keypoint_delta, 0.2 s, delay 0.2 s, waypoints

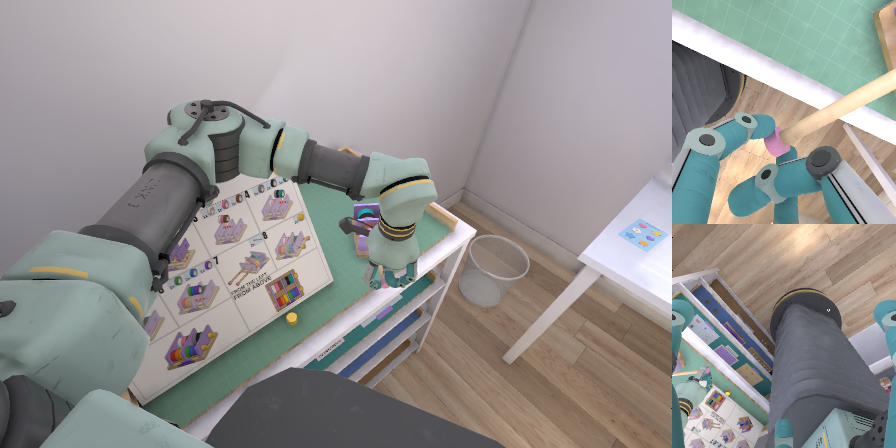R 422 149 82, 0 100 0, -47 0 -88, 142, tips 0 -82 147, 71 41 147, -71 41 147. L 96 529 363, -1 100 2, -8 -2 100, 26, tips 0 -29 102, 16 -7 147, -16 -6 147. Base. Head 22 46. Camera 634, 0 72 70, 100 0 0

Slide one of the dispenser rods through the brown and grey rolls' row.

R500500501499501498498498499i500500500m500500500 L500553501502500485499499514t500500500i479502490m520502490 B500500500
